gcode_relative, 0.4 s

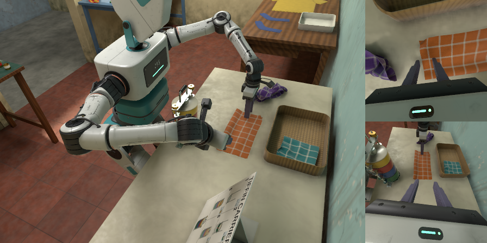R 507 -237 228, 14 69 -71, 98 -20 0, 49. L 531 178 18, 0 -2 -100, -8 -100 2, 43. Base. Camera 661 -837 855, -33 67 -66, 92 39 -6

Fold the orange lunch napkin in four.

T2 G91 G1 X0.4 Y-0.2 Z-5.9
